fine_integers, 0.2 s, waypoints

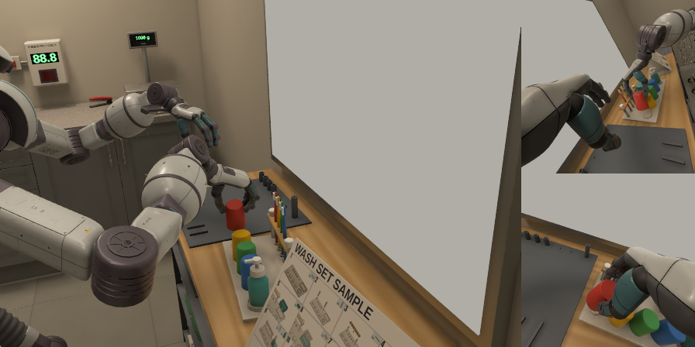R 726 76 153, 2 28 -96, 100 5 3, 47, tips 22 22 153, 34 89 155, 8 89 154. L 655 316 275, 27 -34 -90, -62 66 -43, 80, tips 21 -8 153, 33 -108 155, 9 -108 155. Base. Camera 613 -1239 762, 14 92 -36, 98 -17 -5
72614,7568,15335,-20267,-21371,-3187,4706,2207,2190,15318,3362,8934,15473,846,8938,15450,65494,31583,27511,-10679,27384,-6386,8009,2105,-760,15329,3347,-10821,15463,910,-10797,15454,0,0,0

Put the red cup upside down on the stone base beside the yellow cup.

72981,8209,14329,-21244,-22099,-1374,3261,2245,3685,15106,3286,8204,15351,906,8232,15261,64882,33561,26956,-11217,27232,-5529,8000,2125,-727,15328,3328,-10795,15461,906,-10751,15456,6,-1,-3
